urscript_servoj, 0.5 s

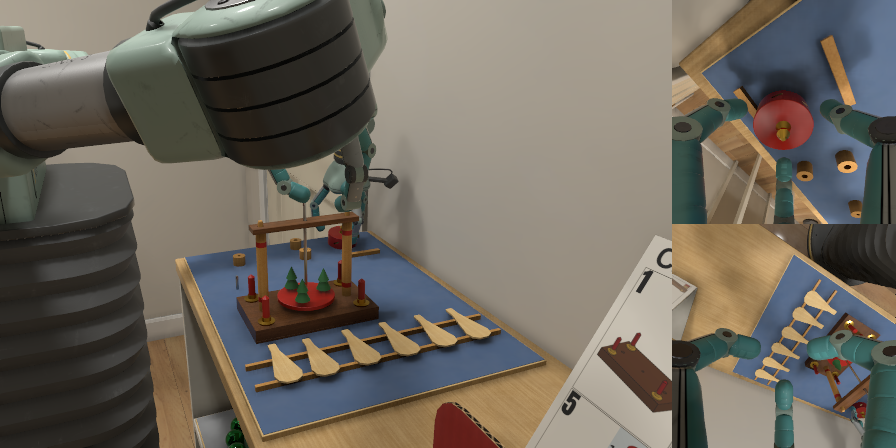R joints 102 53 -79 118 -122 132 110, 409 -257 265, 0 0 -100, 0 100 0, 46, tips 0 -32 133, 27 16 133, -27 16 133. L joints 89 21 -108 56 -115 95 -83, 635 225 50, -1 14 -99, 0 -99 -14, 77, tips 0 46 147, 41 -23 147, -40 -23 147. Torso joints 365. Base. Camera 179 -814 447, 37 87 -32, 92 -39 0
servoj([1.7815, 0.9310, -1.3755, 2.0655, -2.1313, 2.3044, 1.9121]) # right
rq_move(172) # right
set_thumb([0.000, -0.032, 0.133]) # right
set_index([0.027, 0.016, 0.133]) # right
set_middle([-0.027, 0.016, 0.133]) # right
servoj([1.5593, 0.3594, -1.8864, 0.9747, -2.0140, 1.6568, -1.4456]) # left
rq_move(117) # left
set_thumb([0.000, 0.046, 0.147]) # left
set_index([0.041, -0.023, 0.147]) # left
set_middle([-0.040, -0.023, 0.147]) # left
set_torso([0.365])
set_base([0.000, 0.000, 0.0000])

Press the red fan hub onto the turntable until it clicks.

set_thumb([0.000, -0.031, 0.133]) # right
set_index([0.026, 0.016, 0.133]) # right
set_middle([-0.026, 0.016, 0.133]) # right
servoj([1.5382, 0.3615, -1.8840, 0.9723, -2.0203, 1.6313, -1.4321]) # left
rq_move(120) # left
set_thumb([0.000, 0.045, 0.147]) # left
set_index([0.039, -0.022, 0.147]) # left
set_middle([-0.038, -0.022, 0.147]) # left
set_base([0.000, 0.000, -0.0004])
